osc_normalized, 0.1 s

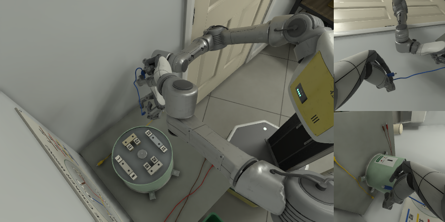R 701 -174 901, 77 20 -60, -39 90 -20, 22, tips 15 24 122, 17 77 124, 7 47 80, -11 44 71. L 684 -169 1183, 73 -44 -52, 52 86 0, 0, tips 18 -38 122, 19 -62 124, 7 -49 68, -11 -47 60. Base. Camera 682 291 1820, -7 -44 -90, -98 21 -2

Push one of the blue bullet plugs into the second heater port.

[0.020, 0.002, -0.007, 0.000, 0.000, 0.000, 0.72, 0.003, 0.009, 0.000, 0.000, -0.008, 0.000, 0.000, 0.000, 0.000, 0.000, 0.000, 0.000, 0.000, 0.000, 0.000, 0.000, 0.000, 0.000, 1.00, 0.000, 0.000, 0.000, 0.000, 0.000, 0.000, 0.000, 0.000, 0.000, 0.000, 0.000, 0.000, 0.000, 0.000, 0.000]
